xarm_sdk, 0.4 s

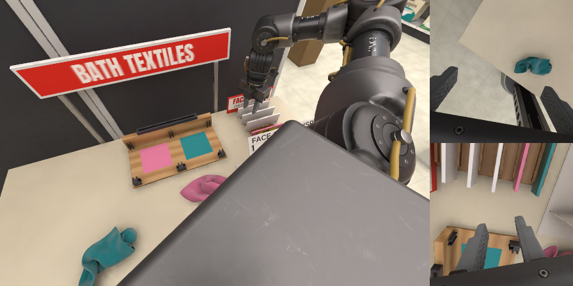R 387 -544 201, 0 0 -100, -100 1 0, 36. L 496 393 526, 0 0 -100, 0 -100 0, 110. Base. Head -45 55. Camera 101 -52 730, 41 -41 -82, -71 -71 0
right.set_servo_cartesian([386.7, -543.9, 200.6, 179.9, 0.2, -90.5])
right.set_gripper_position(278)
left.set_servo_cartesian([495.8, 393.2, 526.2, 180.0, 0.0, 0.0])
left.set_gripper_position(850)
base.move(0.0, 0.0, 0.0)
head.move(-45.0, 55.0)

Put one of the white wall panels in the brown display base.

right.set_servo_cartesian([382.6, -588.8, 169.1, 179.8, 0.2, -113.7])
left.set_servo_cartesian([495.8, 393.9, 526.0, 180.0, 0.0, 0.0])
head.move(-44.9, 55.0)
